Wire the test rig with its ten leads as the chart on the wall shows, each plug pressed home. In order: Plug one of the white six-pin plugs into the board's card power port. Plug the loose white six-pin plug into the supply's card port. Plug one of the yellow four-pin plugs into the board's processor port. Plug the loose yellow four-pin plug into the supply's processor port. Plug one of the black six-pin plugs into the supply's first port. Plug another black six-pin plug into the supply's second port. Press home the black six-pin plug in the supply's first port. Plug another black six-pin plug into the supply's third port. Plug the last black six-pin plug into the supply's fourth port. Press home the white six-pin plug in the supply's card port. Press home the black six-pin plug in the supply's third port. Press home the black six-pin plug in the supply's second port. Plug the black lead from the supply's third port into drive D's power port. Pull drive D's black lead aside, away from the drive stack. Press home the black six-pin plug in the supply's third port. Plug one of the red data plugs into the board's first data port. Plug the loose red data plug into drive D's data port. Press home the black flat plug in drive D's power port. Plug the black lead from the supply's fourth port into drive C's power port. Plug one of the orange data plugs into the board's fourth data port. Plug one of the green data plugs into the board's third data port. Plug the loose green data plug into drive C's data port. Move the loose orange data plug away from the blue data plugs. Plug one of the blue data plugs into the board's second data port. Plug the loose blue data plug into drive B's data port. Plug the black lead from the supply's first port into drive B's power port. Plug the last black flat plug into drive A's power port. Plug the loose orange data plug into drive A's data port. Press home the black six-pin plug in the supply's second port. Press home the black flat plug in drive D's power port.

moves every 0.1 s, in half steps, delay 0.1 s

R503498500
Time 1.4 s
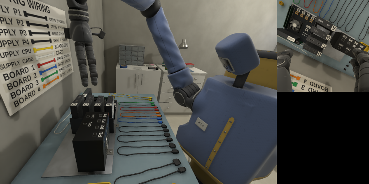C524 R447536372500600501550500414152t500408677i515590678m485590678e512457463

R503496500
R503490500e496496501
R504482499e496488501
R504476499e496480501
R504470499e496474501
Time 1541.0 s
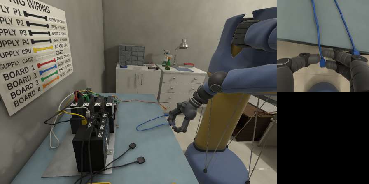C524 R554613397454589506484485597005t500483658i515506660m485515660e650495304

Rt500502498i500502499m500498498
Rt500497499i500510500m500503499
Rt500494501i500515501m500506500
Rt500494502i500514501m500506501
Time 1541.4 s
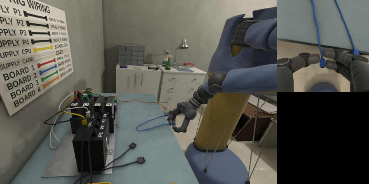C524 R554613397454589506484485597008t500482658i515509659m485516660e650495304

Rt500496501i500508501
Ri500503500
Rt500500499
hold
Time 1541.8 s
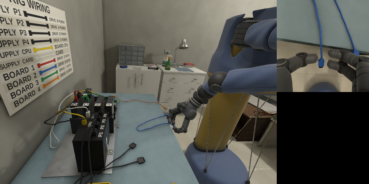C524 R554613397454589506484485597022t500477659i515521660m485522660e650495304

hold
hold
R500496503
R499496501
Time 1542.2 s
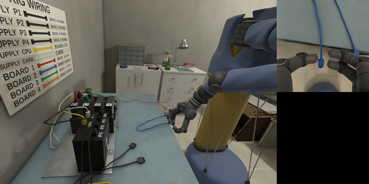C524 R554613397454589506484485597022t500477658i515521660m485522660e650495304

R499496501
hold
hold
R503498497
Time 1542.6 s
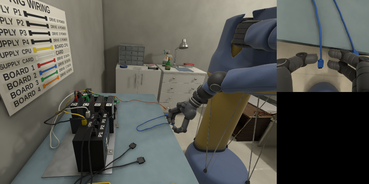C524 R553613397454589506484485597022t500477658i515521660m485522660e649495304

R502500493
hold
R501498499
hold
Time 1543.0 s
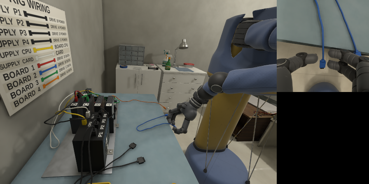C524 R553613396454589506484485597022t500477658i515521660m485522660e651495304

hold
Rt500504500i500496500m500495500
Rt500505500i500495500
Ri500495500m500494500
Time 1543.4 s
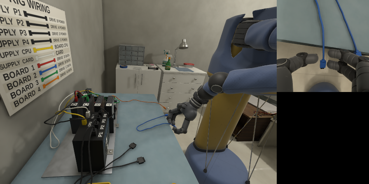C524 R553613396454589506484485597018t500479658i515520660m485520661e651495304

Rt500503501i500495500m500494500
Rt500503501i500495500m500495500
Rt500503500i500495500m500494500
Rt500498499i500495500m500500499
